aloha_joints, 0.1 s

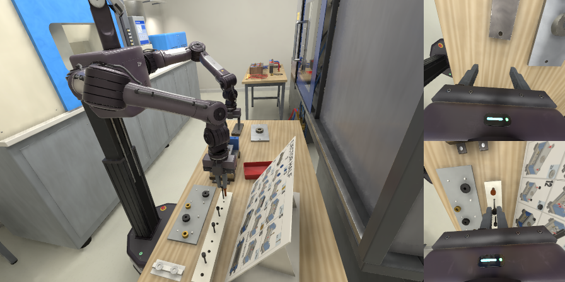R joints 99 43 -123 86 -63 8 48, 526 -277 122, 0 0 -100, 100 -9 0, 10. L joints 97 41 -126 88 -58 6 44, 510 262 90, 0 0 -100, 100 -6 0, 72. Torso joints 856. Base. Camera 644 -829 624, -21 85 -49, 98 18 -10
[1.691, 0.716, -2.207, 1.537, -1.013, 0.103, 0.762, 0.65, 1.725, 0.751, -2.148, 1.503, -1.098, 0.139, 0.842, 0.09, 0.856, 0.000, 0.000, 0.000]

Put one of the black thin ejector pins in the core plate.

[1.685, 0.713, -2.209, 1.531, -1.008, 0.103, 0.760, 0.65, 1.791, 0.745, -2.111, 1.557, -1.180, 0.163, 0.889, 0.00, 0.857, 0.000, 0.000, 0.000]
